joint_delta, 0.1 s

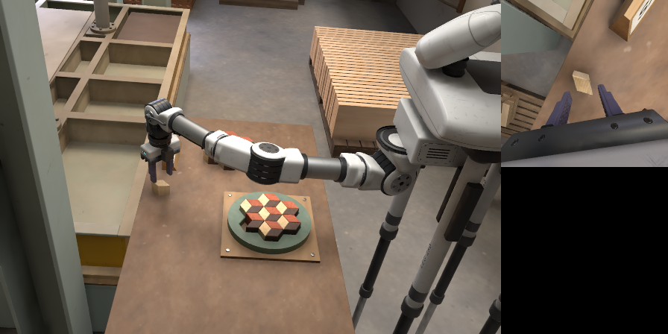R joints -17 98 96 57 80 90 5, 888 -130 74, -1 0 -100, -71 -71 1, 50. Torso joints 616. Base. Camera 683 1073 1020, -4 -80 -59, -100 -1 9

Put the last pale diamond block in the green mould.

R506496502488504496508500 B500500500
